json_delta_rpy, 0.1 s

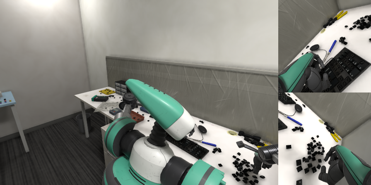R 551 -288 88, 1 1 -100, 99 14 1, 10, tips 18 29 107, 17 65 108, 7 43 74, -10 40 66, -22 39 59. L 559 91 75, -1 0 -100, -98 20 1, 9, tips 17 -30 106, 18 -64 108, 7 -43 74, -10 -40 66, -21 -39 60. Base. Camera -255 -308 702, 64 70 -33, 74 -68 -1

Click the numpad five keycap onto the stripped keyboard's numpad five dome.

{"left": {"position": {"x": -2.5, "y": 6.0, "z": 0.9}, "rotation": {"roll": -0.4, "pitch": -0.1, "yaw": -8.1}}}
